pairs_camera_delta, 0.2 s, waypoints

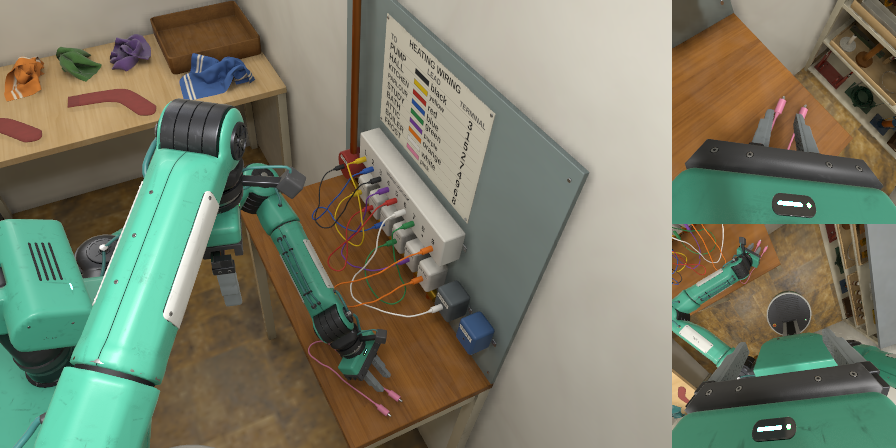R -139 48 734, 0 67 74, 16 73 -66, 110. L 109 374 1328, 55 73 41, -44 67 -59, 30. Base. Camera 2110, -1 -67 -74

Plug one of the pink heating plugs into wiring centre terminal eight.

R: position x=+0 y=+0 z=+0 | L: position x=+9 y=+10 z=+17 rotation rx=-0.1 ry=+0.9 rz=+0.8 | base forward=+0 left=+0 turn_left=+0.0
